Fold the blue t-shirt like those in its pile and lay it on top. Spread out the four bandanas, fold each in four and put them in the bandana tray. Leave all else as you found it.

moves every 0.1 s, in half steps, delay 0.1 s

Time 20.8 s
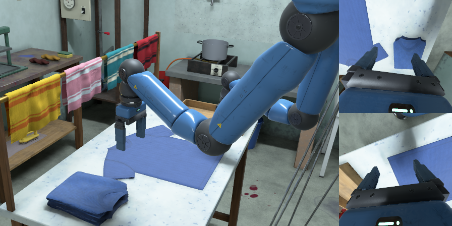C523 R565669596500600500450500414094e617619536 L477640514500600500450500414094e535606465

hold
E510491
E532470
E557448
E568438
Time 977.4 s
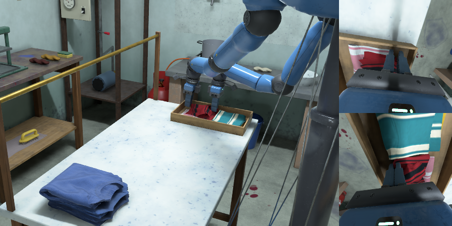C523 R565683692494600494463493408013e631629647 L532683706492599512539492592014e557600626

R504502511516502493500 L504504508512502495500
R505502512518500494500 L505502512514500493500
R505500512515500494500 L504500514515502494500
R504492511512500495500 L504492511514502496500
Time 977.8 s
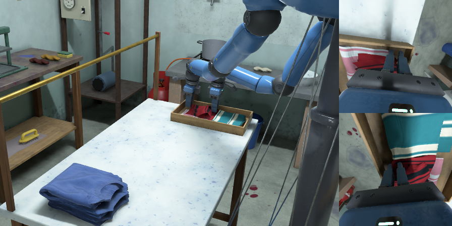C523 R566683695499600506462505408014e632629645 L533683709496598522539481590014e557604622

R502484507507500498497 L505484507509500495500
R502478501502498501496 L502478501
R500476497497496503508 L499476494498502499503
R496468492496494505500 L496470489497500497500
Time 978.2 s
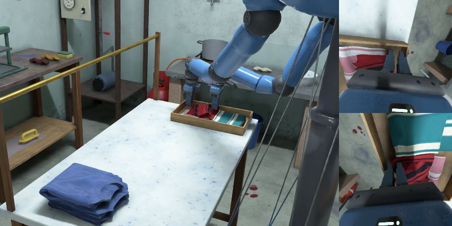C523 R566680696499599510463509408011e632629644 L534680710499596527539476589014e557608619

R492462491495490506500 L493464484495498496505
R493468489495484506500 L488464474497498495500
R492480491497482503500 L486468470498496496500
R495490493498488499497 L491484480
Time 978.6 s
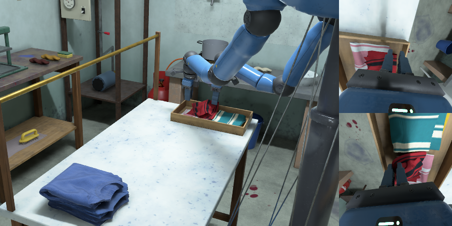C523 R565673694494600507472505404013e632629644 L532672705502597525538476590019e557611616

R497496497498496499508
R500500500 L500500500498500499500
hold
hold
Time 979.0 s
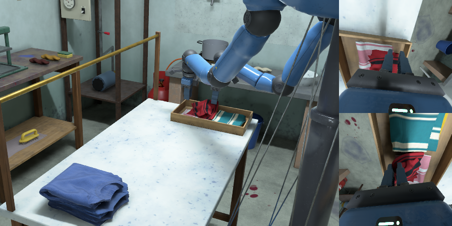C523 R564672693495600506475504403011e631629645 L531671704502597524537477590019e556612614

R500498500500500500490
hold
hold
hold
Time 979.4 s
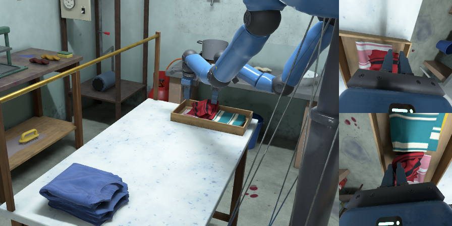C523 R564672693495600506475504403012e631629645 L531671703502597524537477590019e556612614

hold
R500500500500500500508
R500498497500496500507 L497496495501498498503
R497494495500482500500 L485486474500490497500
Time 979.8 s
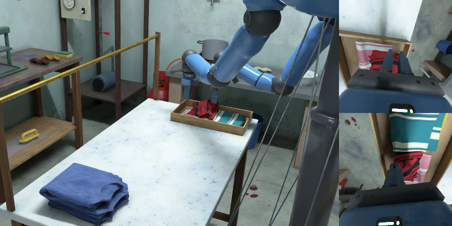C523 R564672693495600506475504403003e631629645 L531671703502597524536477590019e556612614

R491490492500470500500 L473480457499482494507
R489488491500466500500 L468480450499478492500
R489490491498464499497 L468482448499476492503
R486494491498464499500 L469486446498474493500
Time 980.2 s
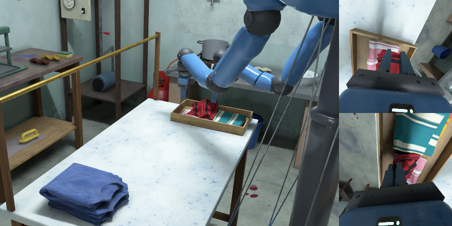C523 R562670692494600504498504400005e630629645 L525667694503597525522475594029e555616608

R486496491498466499504 L471492447498472493503
R489498491498466499500 L474496450498474490500
R488498490500468500500 L480498449498476490500
R486500489500468500500 L482498449496476492500
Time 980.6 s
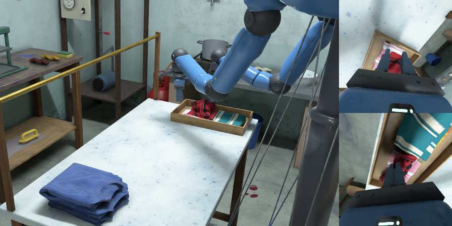C523 R559669690494600501525503403006e628628646 L519665683505597524501476597032e553621600

R483500489498468499497 L484500448498474490505
R483500489498468499500 L485500446498474490500
R482502488498468499500 L486500444496474489500
R482504488498468499508 L489500447496472489500
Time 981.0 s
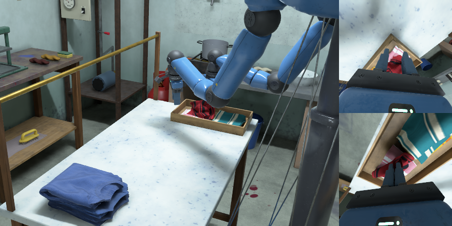C523 R555670687495600499551501414007e625626646 L515665669508597524477479595037e554626591

R483502489498468499500 L492500447497472487503
R485502487498468499500 L494500448497472487500
R483502486501468498500 L495500452496472489500
R485504487501468498490 L499500455498472490500
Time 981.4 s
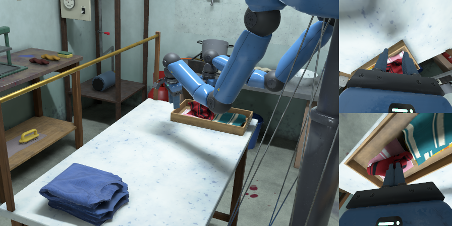C523 R551671684497600497571500429005e621625646 L513665658511597524455484588040e555629583

R485504490501468498500 L500500459499472489500
R488508490501468498500 L505504460499470489500
R489510491501468498500 L509506464499472489500
R491510492503472500504 L513508469500474490500
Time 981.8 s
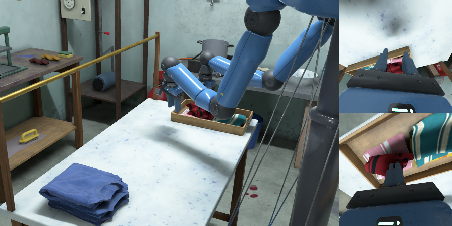C523 R549672682499600498584500446003e619624646 L514665650513596526437488577040e557631578

R492508494503478500500 L512510476501478493500
R497508495501482498500 L510508482501484496500
R497506497503488500500 L509504489500488497500
L505502494500494497500
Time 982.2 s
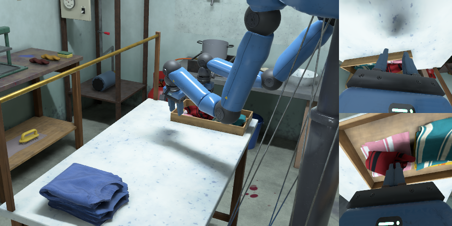C523 R547674681500600499592500461005e618623646 L516667645514595529426491566040e561633573

hold
hold
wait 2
R501498498498504499495
R503494500497508500500
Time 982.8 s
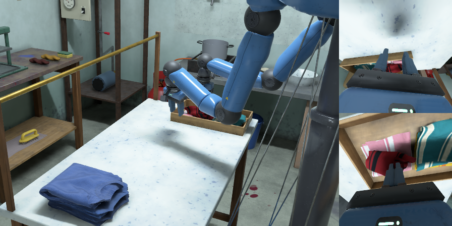C523 R547674681500600500592500462005e618623645 L517667644514595529425492565040e561633572

R505492504497514503500
R506490505496520502500
R508490506497526500500
R508492506499528502500
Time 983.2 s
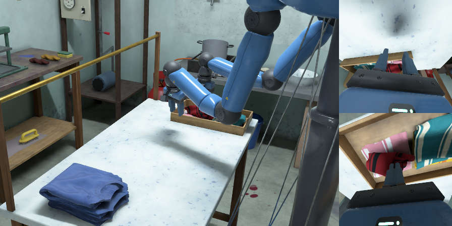C523 R548673681499600498588500452003e619623646 L517667644514595529425492565040e561633572

R511494506499528502500 L500500500
R511494506499528502500
R511496506499530502500
R511496506500530500500
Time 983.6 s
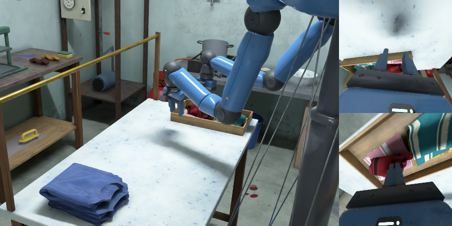C523 R550671683497600497573500432003e621625646 L516667644514595529425492565040e561633572

R512498505500530500500
R512498505500530500500
R512496505500528500500
R512496505500528500500
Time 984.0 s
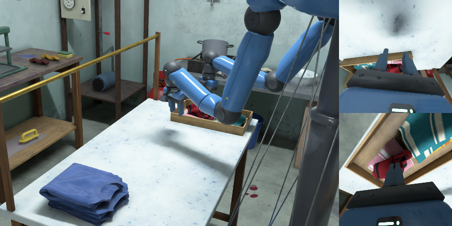C523 R552671684496600498558500418003e623625646 L517667644514595529425492565040e561633572

R513498506500530500500
R515500504500530500500
R513500506499528502500
R513498506499528502500
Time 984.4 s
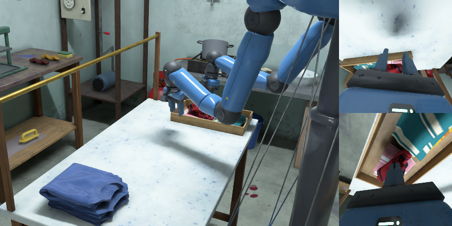C523 R555671685495600498537500407003e625627645 L516667644514595529425492565040e561633572

R513502506498528499500
R516504506498530499500
R516506506497530500500
R516508506497530500500
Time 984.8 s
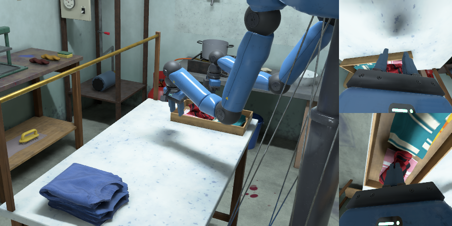C523 R558671687495600498516499401003e628628645 L516667644514595529425492565040e561633572

R516510508497530500500
R516512508497530500500
R514514509496528499500
R512516510496528499500
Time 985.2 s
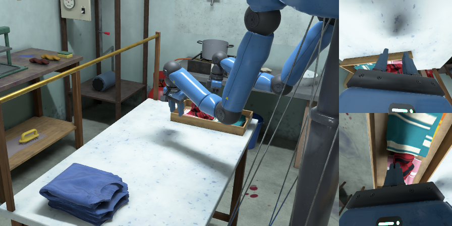C523 R562673688494600497493497400003e630629645 L517667644514595529425492565040e561633572

R508518512497528500500
R507522514497528500500
R507524514498524499500
R505524512498520499500
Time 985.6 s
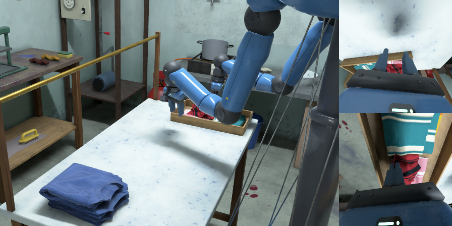C523 R564678691494600496471494404003e631629646 L517667644514595529425492565040e561633572

R504520508498516499500
R502514507498510499500
hold
R502500501500502500500
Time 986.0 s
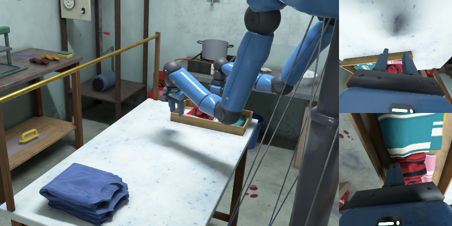C523 R565682693494600495460493409003e631628647 L517667644514595529425492565040e561633572

R501500498
hold
hold
hold
R500500500499500502500 L506498505500498500500
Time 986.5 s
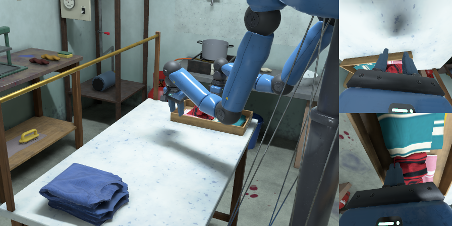C523 R565682693494600495459493409003e631628647 L517667644514595529425492565040e561633572

L514496511498494499500
R498500499496500502500 L524496518500492497500
R497500500495500503500 L531496523501490496500
R497500500495500503500 L537496528501488496500
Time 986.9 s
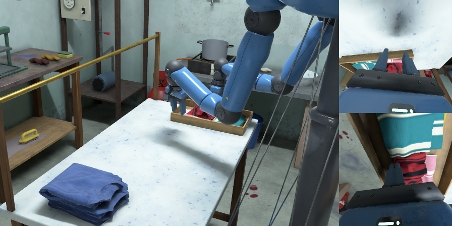C523 R565683693493600493459491409003e631628647 L520667647514595529422493562040e562633572

R498500499493500502500 L540496533500486497500
R498498499493500502500 L540496536500486497500
R497500500495500503500 L539498535501488496500
R496500499495500503500 L538500536501490496500
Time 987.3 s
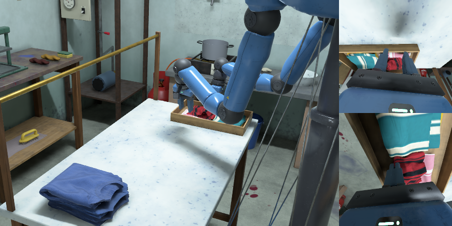C523 R564683693491599488460486410003e631628649 L528666654514594530416495554040e564633574

R496500499492500504500 L538500536501490496500
R497500500493500502500 L536502538501490496500
R497498500495500503500 L536504538500492497500
R498500499495500503500 L536506538500492497500
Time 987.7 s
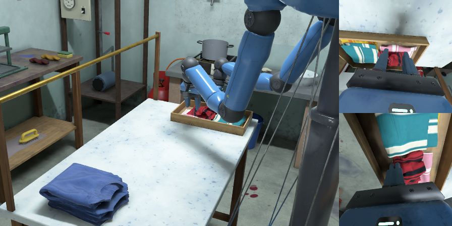C523 R563683693489598483461480410003e630627650 L537667663514594532411498546040e566633577

R498500499493500502500 L535508539500492497500
R498500499493500502500 L534512541501492498500
R498500499496500502500 L532514540501494498500
R498500499496500502500 L529514534501496498500
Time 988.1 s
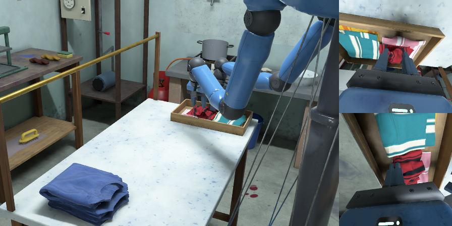C523 R563683693487597479461476411003e630627652 L544669671514594532409499541040e566632580

R499500502496500502500 L524510530501496498500
L516508524
R500498500499500502500 L512506517500498500500
L506502508
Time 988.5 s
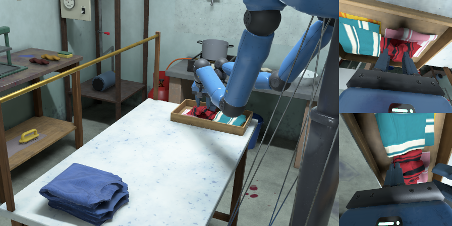C523 R563683693486596477461473412003e630626652 L550671678514593533408500539040e567631584

hold
hold
L500502500
L502506501500500500497
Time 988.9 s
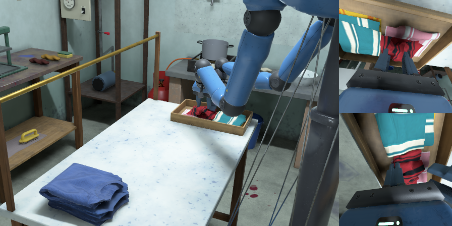C523 R563683693486596476462472412003e630626652 L550672679513593533408500538040e567631585

L503510503
L503514503
L503516503
L503518503
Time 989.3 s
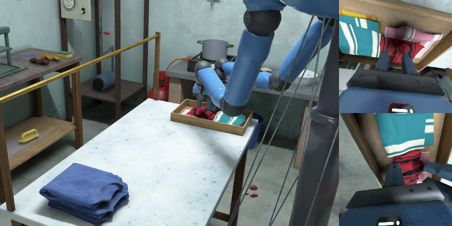C523 R563683693486596476462472412003e630626652 L551675680513594533408500538037e567631585

L503518503
L503520503
L502518504
L500514503
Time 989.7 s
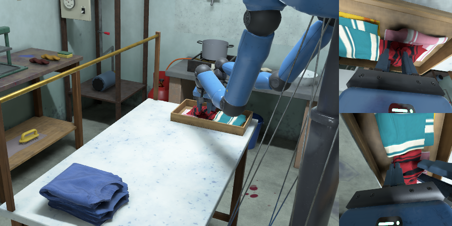C523 R563683693486596476462472412003e630626652 L552679680513594533408500538037e568631585

L500510500
L500508500
hold
hold
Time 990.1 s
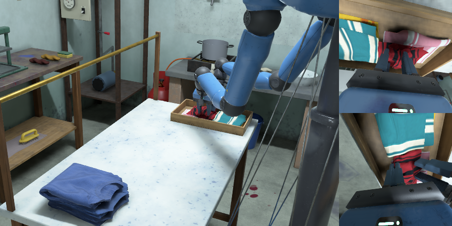C523 R563683693486596476462472412003e630626652 L552681681513594533408500538037e568631585

hold
L500498500500500500495
hold
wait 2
L501500498500500500496
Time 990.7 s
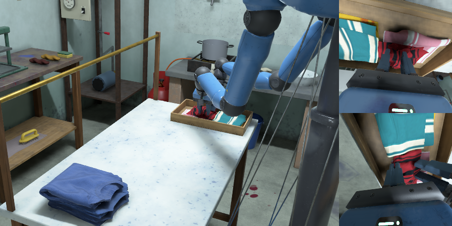C523 R563683693486596476462472412003e630626652 L552681681513593533408500538032e568631585

hold
L500500500500500500495
hold
L500500500500500500496
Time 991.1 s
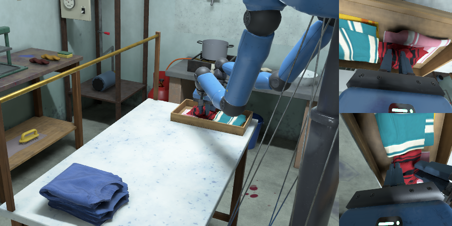C523 R563683693486596476462472412003e630626652 L552681681513593533408500538023e568631585

hold
L500500500500500500496
hold
L500498500500500500495
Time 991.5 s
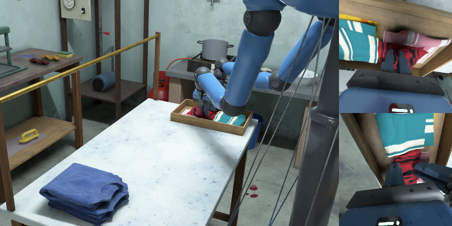C523 R563683693486596476462472412003e630626652 L552682681513594533408500538015e568631585

hold
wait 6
R500500500500500500511
hold
hold
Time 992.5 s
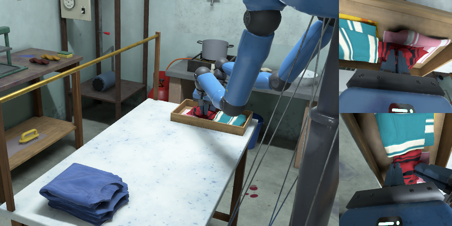C523 R563683693486596476462473412003e630626652 L552681681513594533408500538009e568631585

hold
hold
hold
R500500500500502500512
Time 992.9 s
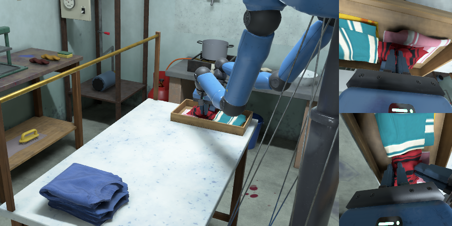C523 R563683693486596476462472412014e630626652 L552681681513594533408500538009e568631585

hold
hold
hold
R500498500500498500504
hold
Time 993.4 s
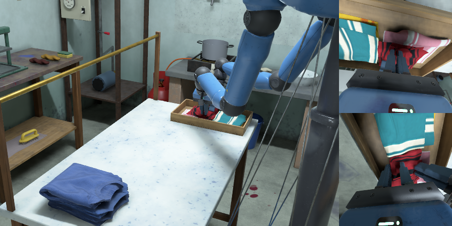C523 R563683693485596476461472412026e630626652 L552681681513594533408500538009e568631585

R500496500
R501490498
R501482498
R502476501
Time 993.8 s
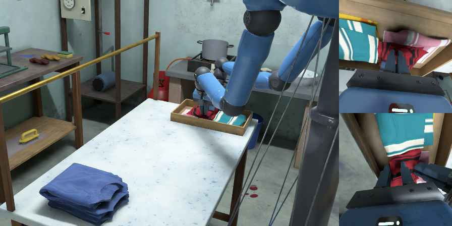C523 R563682693486596476462473412030e630626652 L552681681513594533408500538009e568631585

R505472504
R511470506 L500500500
R515470510502496501503 L500502500496500502500
R520470514505492504500 L499502502492500504500
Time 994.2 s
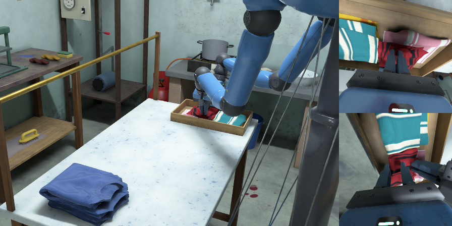C523 R564676694486596476462473412030e630626653 L552681681513594533408500538009e568631585

R526474516506488505504 L499504502489500504497
R527478517506486505500 L497506500488500505500
R527480514505486507500 L496506502488500505500
R527484512503488505500 L496506502488500505508
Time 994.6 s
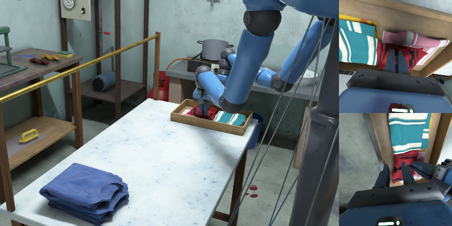C523 R569670697484596479470475408034e633627653 L551682681511596525408500538009e567629589

R526488509502486504504 L496506502485500506507
R528490507502484507500 L494508501484500507500
R526492506501486506500 L495508503484500507500
R523494503502488504500 L496508502484500507500
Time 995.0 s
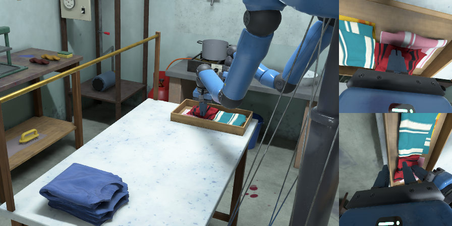C523 R575667700481596479482476405038e637629652 L550684682506599515408500538002e566626596

R519496502502488504500 L494506501488500505500
R514498501500490503500 L497504500490500502500
R508500499499494502503 L498502499493500502500
hold
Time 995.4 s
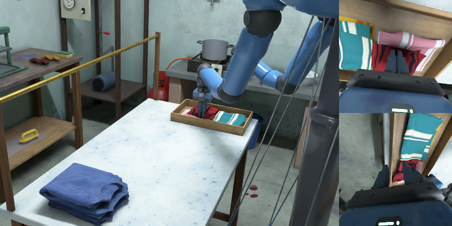C523 R580666700480596479491476403038e639629652 L549686682502600504408501538006e566623602

hold
L500500500
hold
R500498500
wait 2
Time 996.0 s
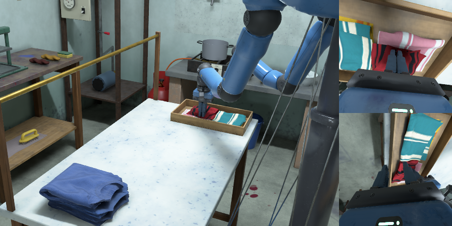C523 R580666700480595478492476403041e639629652 L549686682502600503408500538006e566623602

hold
L500504500499500502500
L500506500496500502506
hold
L503502500500500500513
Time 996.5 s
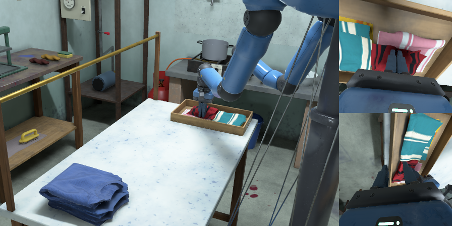C523 R580666700480595478492476403041e639629652 L549686682501600501408500538006e566622603

L505502497
L505500497500500500514
L507500498
L507500498500500500507
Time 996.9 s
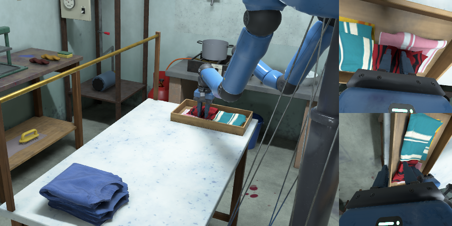C523 R580666700480595478492476403041e639629652 L550686681501600502408500538026e567622603

L508500496
L505500497500500500509
hold
L501500498500500500509
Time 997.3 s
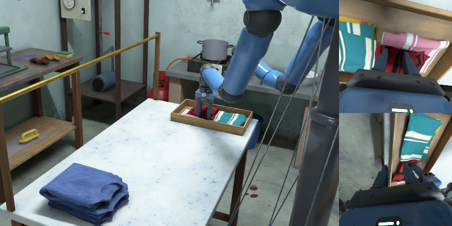C523 R580666700480595478492476403041e639629652 L551686681501600502408500538042e567623602

L499500502
L495500503500500500510
L492500504
L490500502500500500510
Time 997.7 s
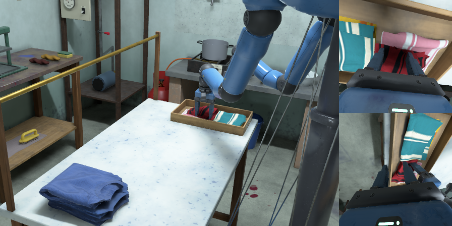C523 R580666700480595478492476403041e639629652 L551687681501600502408500538061e567623602

L489500504
L489500504500500500508
L491500505
L492500504
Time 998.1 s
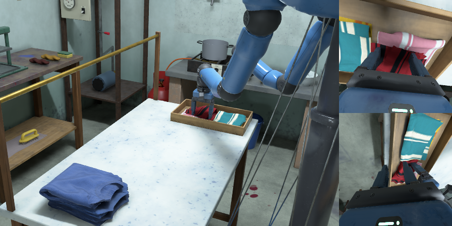C523 R580666700480595478492476403041e639629652 L548687682501600502408500538079e566622603

L493498502
L496498502
L497500500
hold
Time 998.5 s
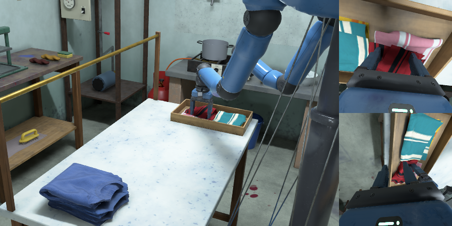C523 R580666700480595478492476403041e639629652 L547687683501600502408500538079e565621604

hold
hold
L500492500
L502486501
L502484501
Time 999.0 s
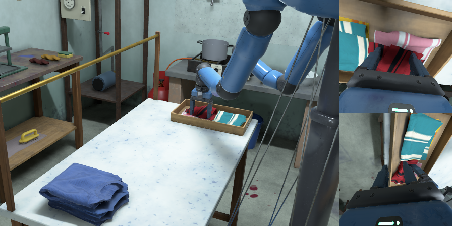C523 R580666700480595478492476403041e639629652 L547686683501600502408500538079e565621604

L502486501500500500492
L501492498500502500494
L503496497500506500481
L503496497500510500500
